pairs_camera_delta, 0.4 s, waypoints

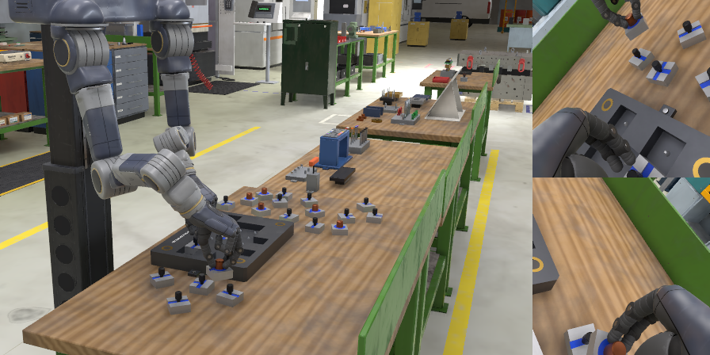R -99 176 1343, -3 96 29, 97 -4 22, 11, tips 15 33 124, 24 60 125, 6 59 125, -10 43 56, -22 42 51. L -176 135 1601, 1 97 26, -70 -18 69, 16, tips 15 -31 125, 24 -61 126, 6 -63 125, -10 -43 57, -22 -41 52. Base. Camera 640, 2 -96 -27

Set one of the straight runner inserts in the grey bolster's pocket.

R: position x=+25 y=-36 z=+111 rotation rx=+2.1 ry=+24.0 rz=+6.2 grip=-11 thumb thumb_x=+1 thumb_y=+10 thumb_z=-3 index index_x=-1 index_y=-6 index_z=-2 middle middle_x=+0 middle_y=-5 middle_z=-2 ring ring_x=+0 ring_y=+0 ring_z=+0 little little_x=+0 little_y=+0 little_z=+0 | L: position x=+35 y=-40 z=+67 rotation rx=-0.2 ry=-0.3 rz=+0.0 grip=+6 thumb thumb_x=+0 thumb_y=+2 thumb_z=-1 index index_x=-1 index_y=-5 index_z=+0 middle middle_x=+0 middle_y=-3 middle_z=+0 ring ring_x=+0 ring_y=+1 ring_z=+6 little little_x=+0 little_y=+2 little_z=+5 | base forward=+0 left=+0 turn_left=+0.0
